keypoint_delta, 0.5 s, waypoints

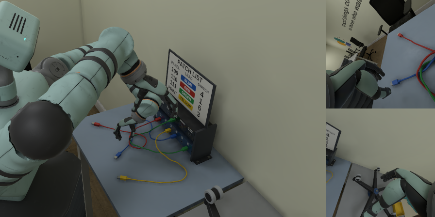R 15 515 663, 0 100 0, 100 0 -4, 81, tips 13 -10 103, 18 89 104, 3 90 105. L -90 946 1018, -1 98 -19, 100 -1 -8, 30, tips 13 -18 104, 20 -61 105, 5 -61 105. Base. Camera 1824, 5 61 79, 100 -8 0

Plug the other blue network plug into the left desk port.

R500500500 L484548486477501482483500529t500500500i500499500m500500500 B500500500
